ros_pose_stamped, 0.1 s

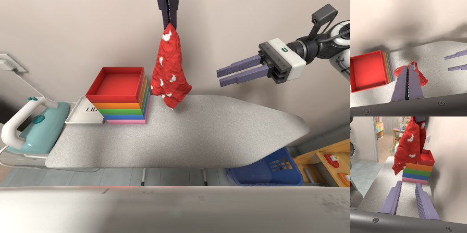R 450 -146 1115, 0 92 -39, 100 0 0, 34. L 454 11 1252, 38 -4 -93, -9 -100 0, 3. Base. Head 0 55. Camera 142 0 1341, 57 0 -82, 0 -100 0
right_pose: {position: {x: 0.4496, y: -0.1464, z: 1.1149}, orientation: {x: -0.590, y: -0.591, z: -0.389, w: 0.389}}
right_gripper: {position: 0.0342}
left_pose: {position: {x: 0.4538, y: 0.0107, z: 1.2516}, orientation: {x: 0.980, y: -0.044, z: 0.192, w: 0.010}}
left_gripper: {position: 0.0032}
base: {forward: 0.0000, left: 0.0000, turn_left: 0.000}
head: {pan: 0.001, tilt: 0.959}

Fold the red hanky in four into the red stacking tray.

left_gripper: {position: 0.0060}
base: {forward: 0.0002, left: 0.0000, turn_left: 0.000}
head: {pan: -0.001, tilt: 0.958}
